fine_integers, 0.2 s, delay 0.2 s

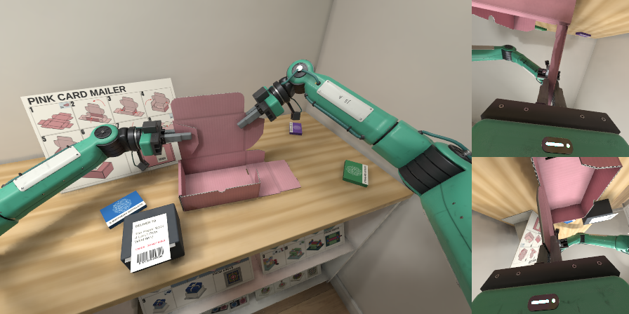R 660 24 188, -21 77 -60, -96 -27 0, 3. L 610 181 172, 28 -96 -3, 96 28 2, 8. Base. Camera 141 7 488, 76 5 -64, 7 -100 0
66028,2374,18766,-19179,14567,9553,271,60964,18136,17249,10351,13428,-9689,794,0,0,0

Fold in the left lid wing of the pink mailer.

64515,5414,18742,-19116,14663,9602,0,59582,20986,17161,10353,13497,-9559,6,-2,2,3
